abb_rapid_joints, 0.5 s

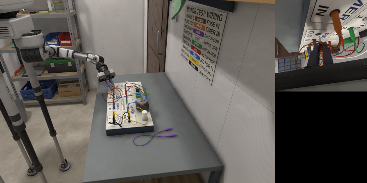R joints -97 75 104 127 -100 -45 40, 640 30 87, 39 -67 -63, 86 50 0, 10. Torso joints 672. Base. Camera 691 -989 636, 10 86 -50, 99 -12 -1
MoveAbsJ [-96.7,75.2,104.2,127.4,-99.8,-44.5,40.0], vmax, fine, tool0;
g_MoveTo 9.6;
Set_torso [671.8];
Set_base [0.0,0.0,0.0];

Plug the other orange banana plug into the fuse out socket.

MoveAbsJ [-96.7,73.6,106.6,126.4,-97.9,-43.7,40.9], vmax, fine, tool0;
g_MoveTo 0.0;
